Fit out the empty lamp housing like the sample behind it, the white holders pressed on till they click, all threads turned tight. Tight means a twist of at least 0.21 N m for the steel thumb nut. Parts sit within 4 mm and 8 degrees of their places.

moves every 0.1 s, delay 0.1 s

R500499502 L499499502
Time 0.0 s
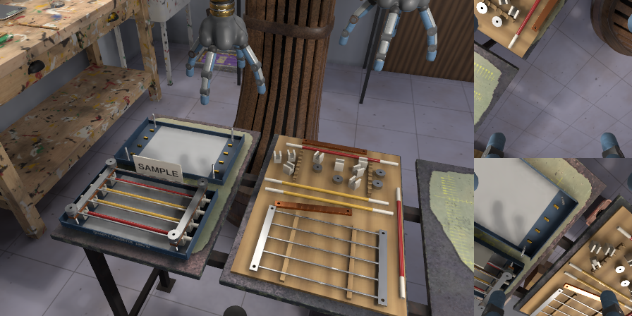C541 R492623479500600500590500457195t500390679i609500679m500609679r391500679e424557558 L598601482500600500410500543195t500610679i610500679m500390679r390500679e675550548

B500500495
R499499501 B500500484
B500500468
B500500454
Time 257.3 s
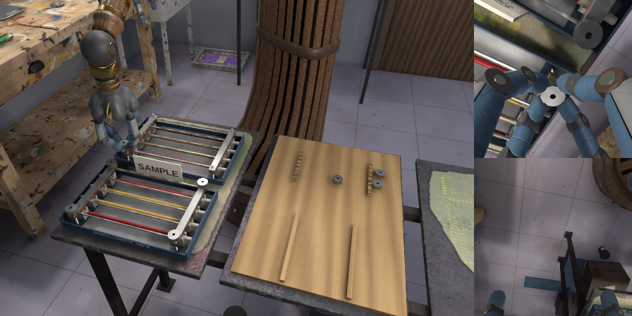C541 R396622612500600500563500423195t500390679i609500679m500609679r391500679e409564715 L420662460501600500444500417020t500520679i520500678m500481679r480500678e455536541

L501502500
L501502500
L502501500
L502501500
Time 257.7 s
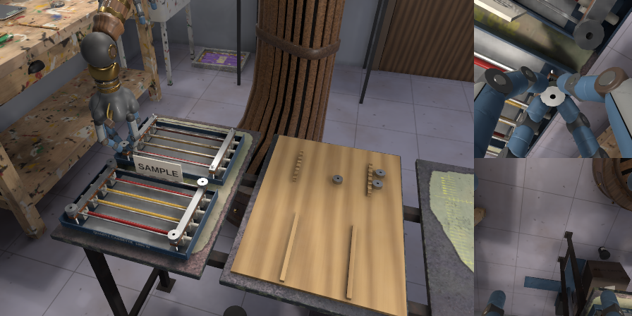C541 R396622612500600500563500423195t500390679i609500679m500609679r391500679e409564715 L420663460501600500444500417020t500520679i520500678m500480679r480500678e456537541

hold
L501501500499500501500
L502502499
L502502500
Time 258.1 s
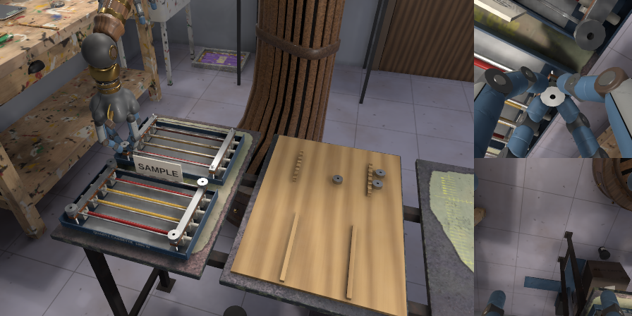C541 R396622612500600500563500423195t500390679i609500679m500609679r391500679e409564714 L420664460500600499444500417020t500520678i520500678m500480679r480500678e456537541

L502503500
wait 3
L502502500
hold
L501499500
Lt500486492i481502489
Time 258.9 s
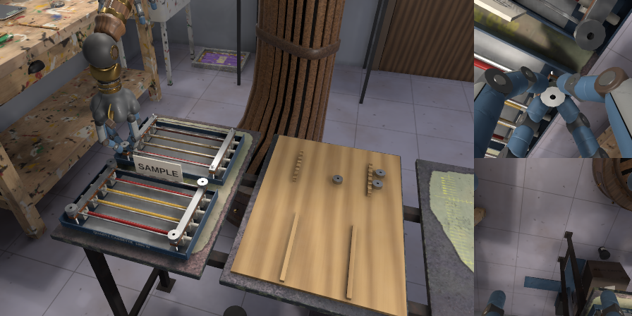C541 R396622612500600500563500423195t500390679i609500679m500609679r391500679e409565714 L420664460500600499444499417020t500520678i520500678m500480679r480500678e456537542

hold
hold
hold
L502500500500513500500
L501500500500528500500t501487493i482501490r518500490e501502496
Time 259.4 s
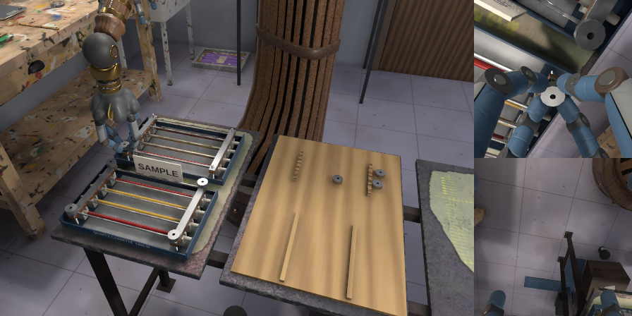C541 R396622612500600500563500423195t500390679i609500679m500609679r391500679e409564714 L420664460500600499438499421020t500520678i520500678m500480679r480500678e456537542

L501500500500538500500
L501500500500544500500i483501491m502520489r517500491e501501496
L501500500500546500500t501487494
L501500499500547500500e501501495
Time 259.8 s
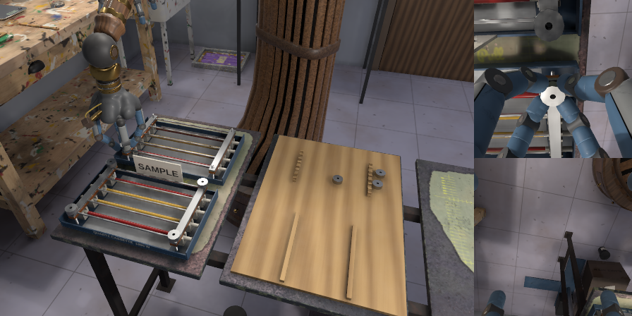C541 R396622612500600500563500423195t500390679i609500679m500609679r391500679e409564714 L420664460500600499406500465020t500520678i520500678m500480679r480500678e456537541

L501500500500547500500
L501500500500547500500e500500494
L501500500500547500500
L501500500500547500500e501499496
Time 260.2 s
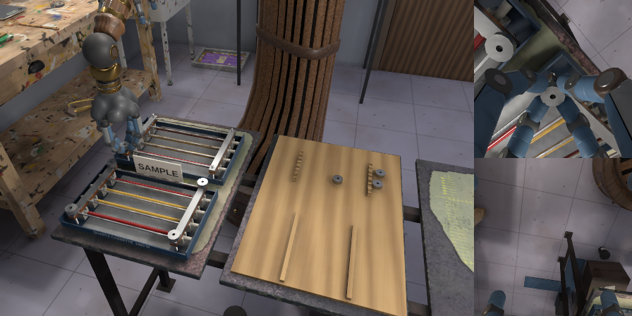C541 R396622612500600500563500423195t500390679i609500679m500609679r391500679e409565714 L420664460500600499406500535020t500520679i520500678m500480679r480500678e455536541

L501501500500547500500
L501501500500547500500e501501494
L501501500500547500500
L501501500500547500500e501500495
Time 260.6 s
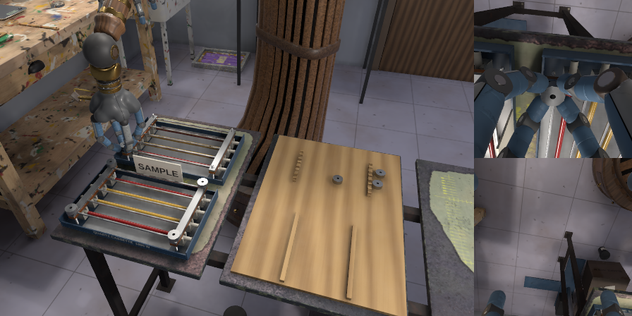C541 R396622612500600500563500423195t500390679i609500679m500609679r391500679e409564714 L420664460500600499452501588020t500520679i520500678m500480679r480500678e455534540

L501501500500547499500
L501501500500547499500e501501494
L501501500500547500500
L501501500500547500500e501500494
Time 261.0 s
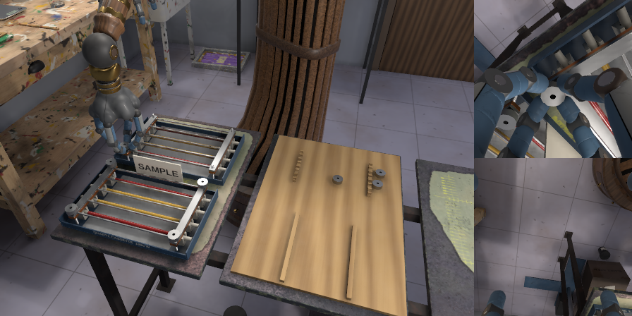C541 R396622612500600500563500423195t500390679i609500679m500609679r391500679e409565714 L420664460500600499521501598020t500520679i520500678m500480679r480500678e455533539

L501501500500547500500
L501501500500547500500e501500494
L501501500500547499500
L501501500500547499500e501501493
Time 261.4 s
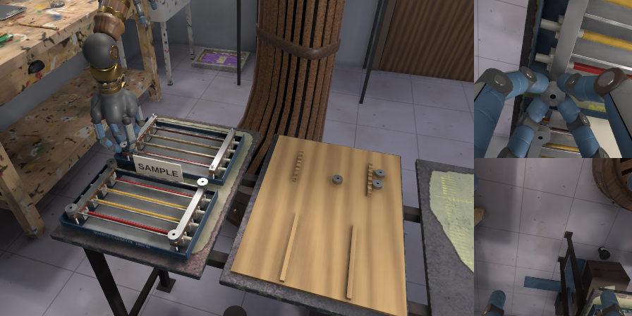C541 R396622612500600500563500423195t500390679i609500679m500609679r391500679e409564714 L420664460500600499580501560020t500520679i520500678m500480679r480500678e455531537

L501501500500547500500
L502501500500546500500e501498493
L502501500500547500500
L501501500500547500500i484502492r516499491e501499492
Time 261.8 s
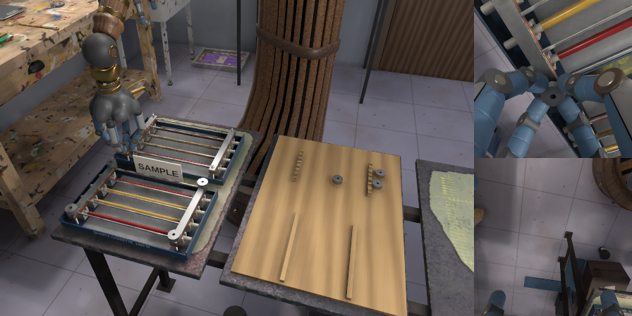C541 R396622612500600500563500423195t500390679i609500679m500609679r391500679e409564714 L420664460500600499599500484020t500520679i520500678m500480679r480500678e455529535

L502502500500547500500t500488494i485502493m502517491r515499492
L502502500500542500500t500495498i493501497m501508497r507500497e501507500
L502502500500535500500t500501500i500499500m499500500r500501500e501515509
L502502500500523500500t500501500i501500500m500499500r499500500e501518509
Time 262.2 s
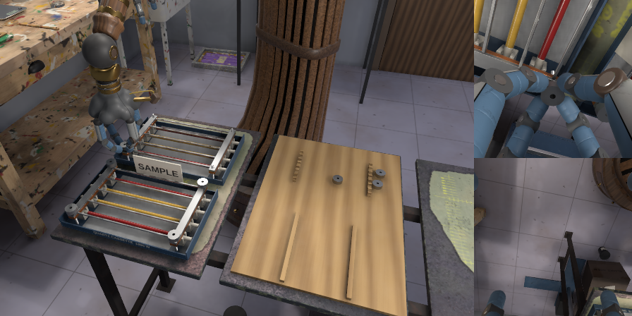C541 R396622612500600500563500423195t500390679i609500679m500609679r391500679e409565714 L420664460500600499574500433021t500521679i521500679m500480680r480500678e456528534

L502501498500510500500t500502499i501500499m500499499r498500499e501516504
L502500498500493500500t500502499i502501499m501498499r498499499e501516503
L502500499500477500500t500504500i503501500m500496500r496500500
L502499500500465500500t500505500i506501500m500494500r495500501e502517507
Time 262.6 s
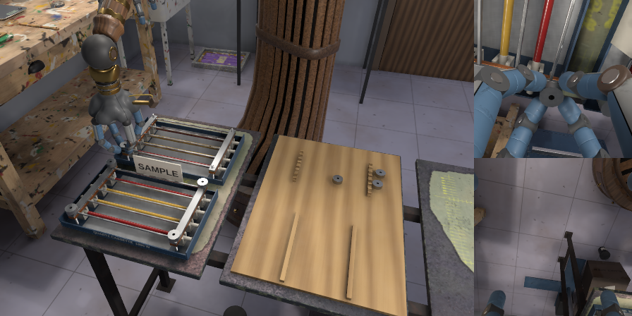C541 R396622612500600500563500423195t500390679i609500679m500609679r391500679e409564714 L419664460500600500575500434028t500524679i524500679m501476679r477500678e456535538

L502499500500458500500
L501500500500454501500i502500500m500498500
L501499500500453501500
L502500500500453500500i499500500r499500500e502504498
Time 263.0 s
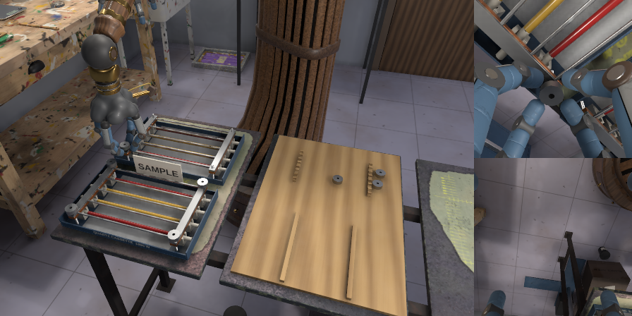C541 R396622612500600500563500423195t500390679i609500679m500609679r391500679e409565714 L420664459500600500599500487036t500528679i528500679m500472679r474500679e456538541

L501499500500453500500
L501499500500453500500e501503497
L502499500500453500500
L501499499500453500500e502503498
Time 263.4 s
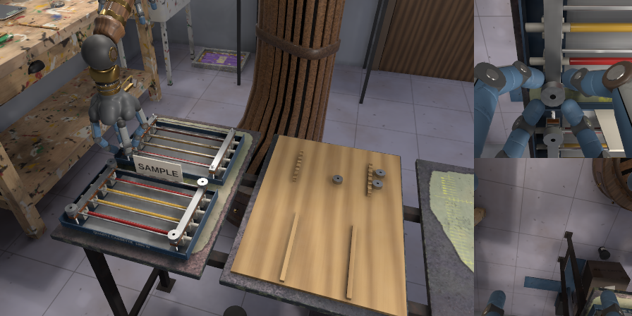C541 R396623612500600500563500423195t500390679i609500679m500609679r391500679e409565714 L420664460501600500584500555035t500528679i528500679m500473679r473500679e456539541

L501499500500454500500
L502500500500454500500e502503498
L502500500500453501500
L501499500500453501500e501502497
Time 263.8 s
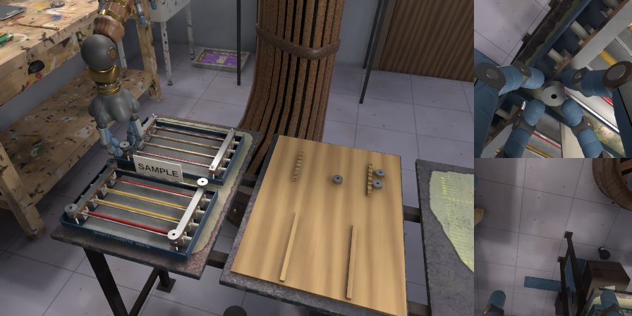C541 R396622612500600500563500423195t500390679i609500679m500609679r391500679e409564714 L420664459501600500528500596035t500528679i528500679m500473679r473500679e456540541

L502499501500453500500
L502499500500453500500e501503497
L502500500500453500500
L501499500500453500500e501502497
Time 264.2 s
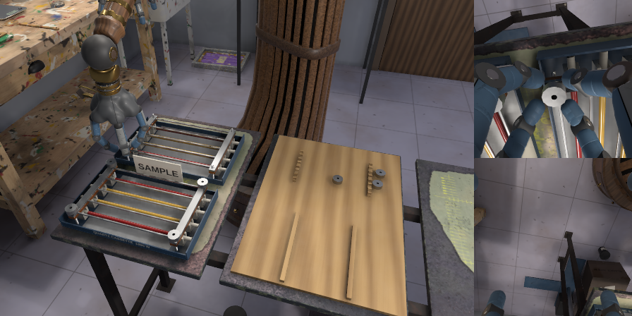C541 R396622612500600500563500423195t500390679i609500679m500609679r391500679e409564715 L420664459500600500450500586035t500528679i528500679m500473679r473500679e456540542

L501499500500453500500
L501499499500453501500e501502497
L502500500500454500500
L502499500500454500500e501502498
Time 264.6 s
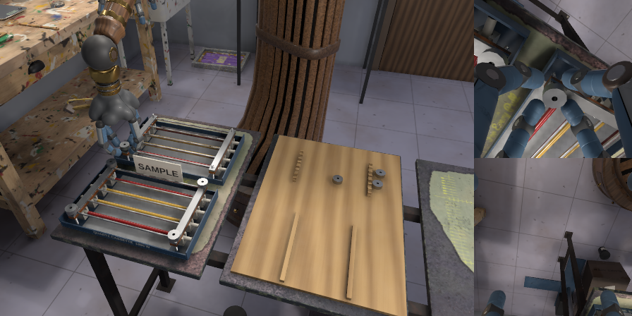C541 R396622612500600500563500423195t500390679i609500679m500609679r391500679e409565714 L420664459500600501409500541035t500528679i528500679m500473679r473500679e456540542

L501499501499453500500
L501499500499453500500e501502499
L502500500500453500500
L502499499500453500500e501502496
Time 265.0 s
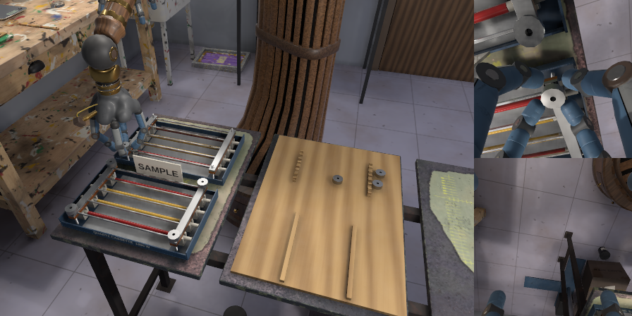C541 R396622612500600500563500423195t500390679i609500679m500609679r391500679e409564715 L420664460500600500404500471035t500528679i528500679m500473679r473500679e456541542

L502499500500456500500t500495500i496500500m500506499r505500500
L501498500500462500500
L501499500500473500500t500495500i495500500m500506500r505500500
L501500500500488500500t500495500i495500500m500502500r505500500e501501495
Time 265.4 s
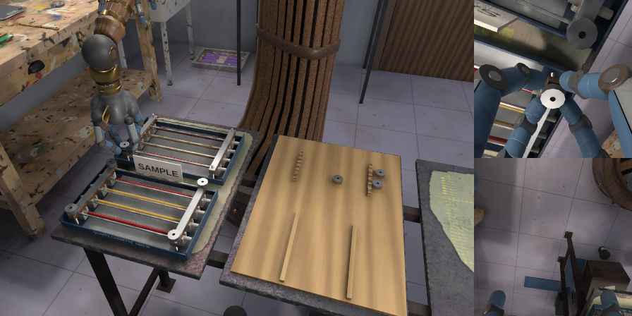C541 R396622612500600500563500423195t500390679i609500679m500609679r391500679e409565714 L420664460500600500439500421027t500523679i524500679m501477679r476500679e456541542

Lt500495500i495500500m499500500r500500499
Lt500499500i495500500r499500499
L502500500500500500500t500498498i496500498m499507497r506500497
Lt500494496i491500495m499514494r514501495
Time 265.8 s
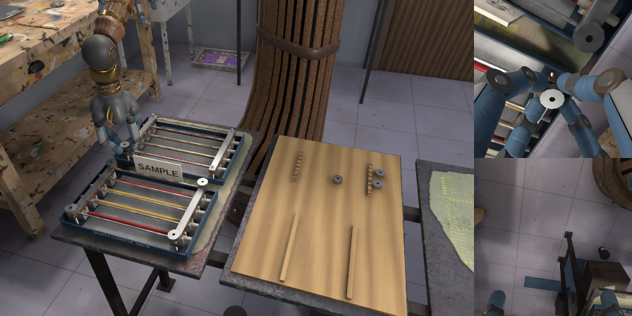C541 R396622612500600500563500423195t500390679i609500679m500609679r391500679e409565714 L420664459500600500443500418025t500520679i520500680m501476680r476500679e456541542

Lt500491495i489500493m499516492r516500493
L501499500500506501500i489499494m499514493
L501499499500519501500
L501499499500531500500
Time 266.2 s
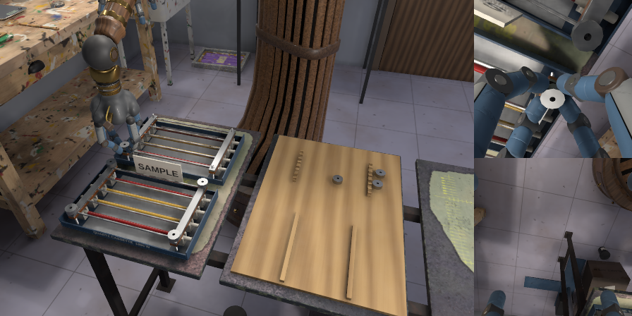C541 R396622612500600500563500423195t500390679i609500679m500609679r391500679e409565714 L420665460500600500438500422021t500519678i520500678m500478679r479501679e456541542

L501499500500540500500i488501493m501515492r515498493e501501496
L502499500500545500500t500490495i486501492m501517491r517498491
L502499499500547500500t500489494i484501491m501519490r518498490e501501496
L502498499500547500500i485501491
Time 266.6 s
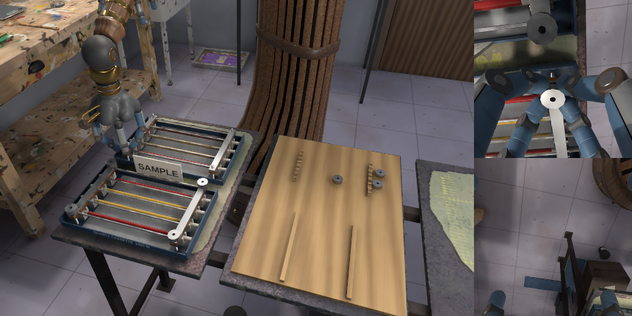C541 R396622612500600500563500423195t500390679i609500679m500609679r391500679e409565714 L419665460500600501402500481021t500519678i519500678m500479679r479501679e456541542

L502498499500547501500r519497490e501501498
L502498499500547501500m502518490
L502498499500547500500e501501496
L502498499499547500500
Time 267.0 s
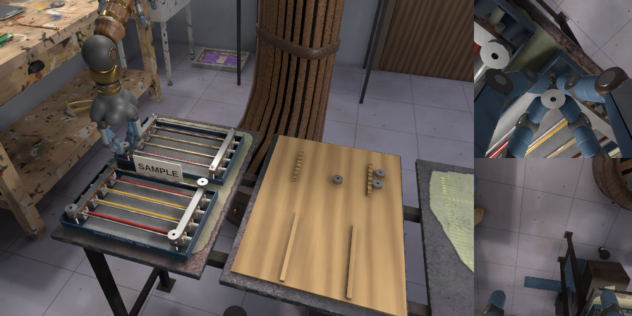C541 R396622612500600500563500423195t500390679i609500679m500609679r391500679e409565715 L419665460500600501409500542021t500519678i519500678m500479679r479501679e456541542

L502498499499547501500e500501498
L502498499500547500500
L502498498500547500500i485501492r518496490e501501495
L502498498500547500500
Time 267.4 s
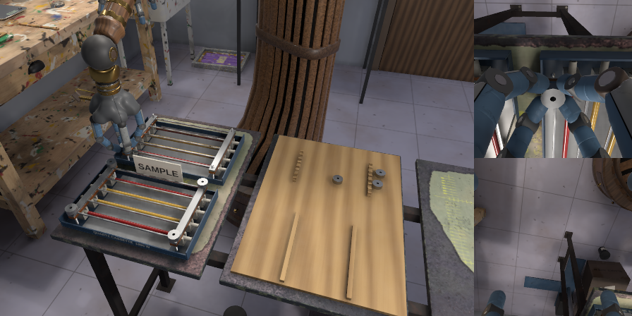C541 R396622612500600500563500423195t500390679i609500679m500609679r391500679e409565714 L419665460501600500459500591021t500520678i519500678m500479678r479501679e456541542

L502498498500547501500e501500496
L502498498500547501500
L502498498500547500500e501500496
L501498498499547500500
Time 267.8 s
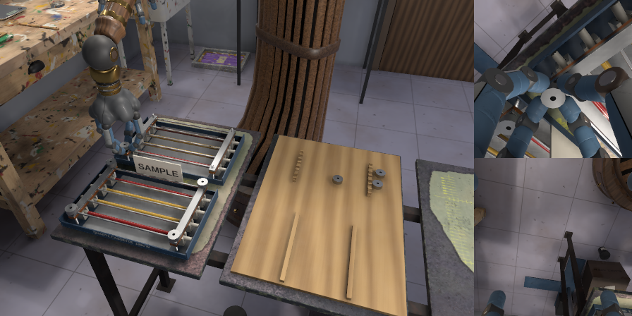C541 R396622612500600500563500423195t500390679i609500679m500609679r391500679e409564714 L420665460500600501529499596021t500520678i520501678m501480678r479501678e456540542

L501498498500546500500e501500496
L501498498500546500500t499488494i484500491m501516491r517495491
L501498498500547501500e501500497
L501498498500547501500
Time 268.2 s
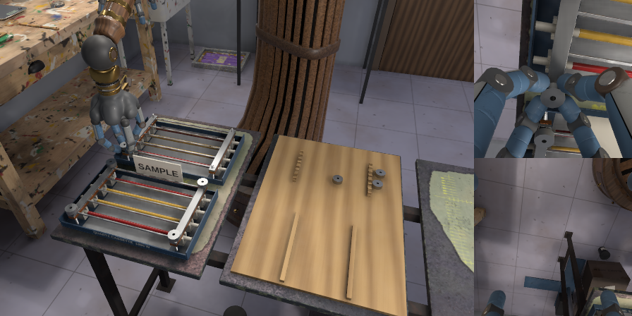C541 R396622612500600500563500423195t500390679i609500679m500609679r391500679e409564714 L420665460501600500584499554021t500520678i520501678m502480678r480500678e456540541

L501498498500547500500e501500496
L501498498499547500500
L500498499500547501500m498517491r516497491e501499498
L500498499500547501500
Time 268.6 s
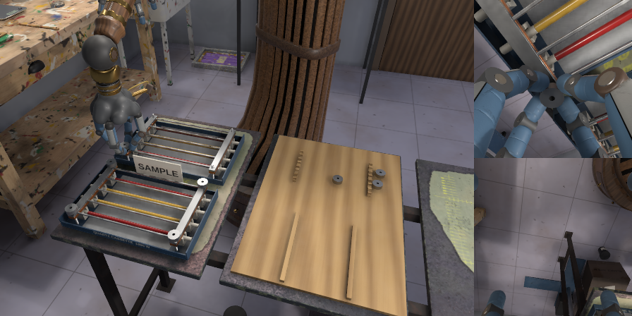C541 R396622612500600500563500423195t500390679i609500679m500609679r391500679e409565714 L420665460500600500599500485021t500519678i521501678m503479678r480499678e456539541

L501498499500546500500t500492496i488500493m499512494r511498494e501499496
L501498499499540500500t500498499i496500498m500504498r503499498
L500498499500531500500t500501500i501501500m501500500r499500500
L501498500500517500500t500502500i501501500m500499500r499500500
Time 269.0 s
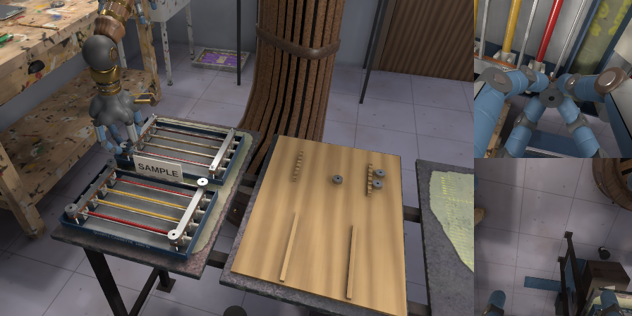C541 R396622612500600500563500423195t500390679i609500679m500609679r391500679e409564714 L420665460500600500570500429022t500520679i522501679m502478679r479499678e456538541

L501498500500503501500t500502500i501501500m500499500r498500500
L501499500500487501500t500502500i502500499m500498499r497500500e500500496
L501499500500473500500t500505500i504500499m500496499r495500500
L502499500500461500500i505499500m499496500
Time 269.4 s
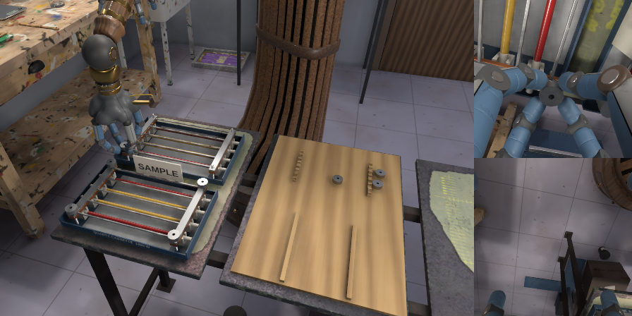C541 R396623612500600500563500423195t500390679i609500679m500609679r391500679e409565714 L419664460500600500573500432027t500523679i524502679m502476679r477499678e456538541

L502499500500455500500m498497500e501504497
L502499500500453500500t500502500i501499500
L501499500500453500500t500501500r499501500e502503499
L502500501500453500500
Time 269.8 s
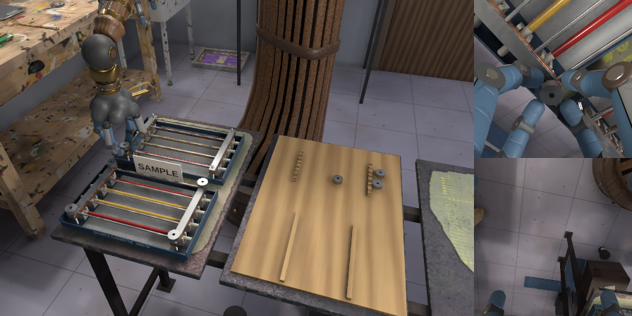C541 R396622612500600500563500423195t500390679i609500679m500609679r391500679e409565714 L420664460500600500600500493035t500527679i528501679m501473678r473499678e456539541

L501499500500453500500e501503496
L501499500500453500500
L501499500500453500500e501503496
L502499500500453500500
